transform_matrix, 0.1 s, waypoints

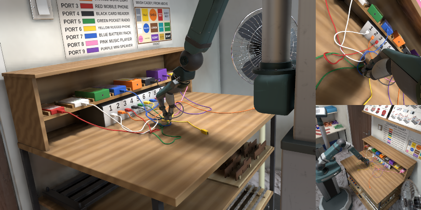R 131 599 818, 3 0 -100, 9 100 0, 0, tips 14 41 125, 24 48 125, 6 51 125. Base. Camera -647 7 1117, 75 61 -25, 61 -79 -8
matrix: -0.995 0.094 0.034 0.131 0.094 0.996 -0.002 0.599 -0.034 0.001 -0.999 0.818; gripper: 0.000; thumb: 0.014 0.041 0.125; index: 0.024 0.048 0.125; middle: 0.006 0.051 0.125
base: 0.000 0.000 0.000

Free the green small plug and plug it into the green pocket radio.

matrix: -0.995 0.093 0.033 0.131 0.093 0.996 -0.002 0.598 -0.033 0.001 -0.999 0.818; thumb: 0.015 0.044 0.124; index: 0.024 0.050 0.125; middle: 0.007 0.050 0.125
